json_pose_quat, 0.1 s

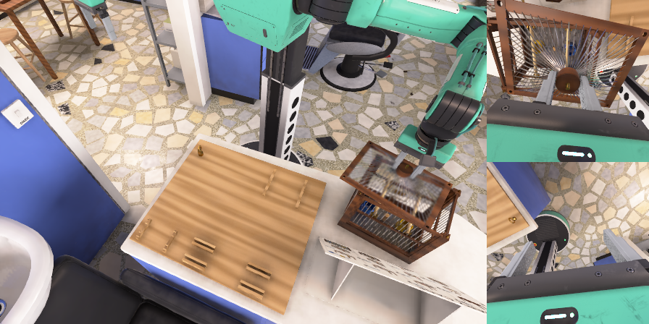R 475 -348 468, 0 0 -100, 0 -100 0, 110. L 253 639 321, 0 0 -100, -1 -100 0, 36. Base. Camera 840 585 930, -44 -39 -81, -65 76 -2
{"right": {"position": [0.475, -0.348, 0.468], "rotation": [0.000, 1.000, 0.000, -0.002], "gripper": 0.110}, "left": {"position": [0.253, 0.639, 0.321], "rotation": [0.000, 1.000, -0.007, -0.001], "gripper": 0.036}, "base": [0.000, 0.000, 0.000]}

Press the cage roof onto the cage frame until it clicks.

{"right": {"rotation": [0.000, 1.000, 0.000, -0.001]}, "left": {"position": [0.237, 0.680, 0.321], "rotation": [-0.004, 0.999, 0.041, -0.003], "gripper": 0.000}}
